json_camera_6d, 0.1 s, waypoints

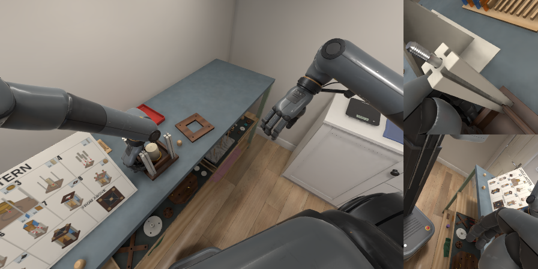R 263 -16 538, 0 66 75, -86 38 -33, 64, tips 17 6 124, 27 87 125, 6 87 125, -16 87 121. L -250 115 682, 25 51 82, 72 -67 19, 5, tips 17 -36 124, 25 -58 124, 6 -56 124, -13 -53 120. Base. Camera 641, 0 -65 -76
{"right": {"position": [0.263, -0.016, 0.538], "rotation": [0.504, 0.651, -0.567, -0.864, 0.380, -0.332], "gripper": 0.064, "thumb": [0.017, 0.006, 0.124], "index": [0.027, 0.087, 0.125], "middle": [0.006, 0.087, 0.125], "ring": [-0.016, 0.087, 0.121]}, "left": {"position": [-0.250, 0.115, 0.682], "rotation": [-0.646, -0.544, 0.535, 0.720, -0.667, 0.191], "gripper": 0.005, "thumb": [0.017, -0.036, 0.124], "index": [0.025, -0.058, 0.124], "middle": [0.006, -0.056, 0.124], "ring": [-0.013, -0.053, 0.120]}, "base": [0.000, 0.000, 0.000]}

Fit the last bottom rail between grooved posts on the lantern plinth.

{"right": {"position": [0.263, -0.016, 0.538], "rotation": [0.510, 0.648, -0.566, -0.860, 0.386, -0.333], "gripper": 0.064, "thumb": [0.017, 0.006, 0.124], "index": [0.027, 0.086, 0.125], "middle": [0.006, 0.086, 0.125], "ring": [-0.016, 0.086, 0.121]}, "left": {"position": [-0.250, 0.115, 0.683], "rotation": [-0.642, -0.546, 0.538, 0.722, -0.666, 0.186], "gripper": 0.008, "thumb": [0.017, -0.034, 0.124], "index": [0.025, -0.061, 0.125], "middle": [0.006, -0.059, 0.124], "ring": [-0.013, -0.056, 0.120]}, "base": [0.000, 0.000, 0.000]}
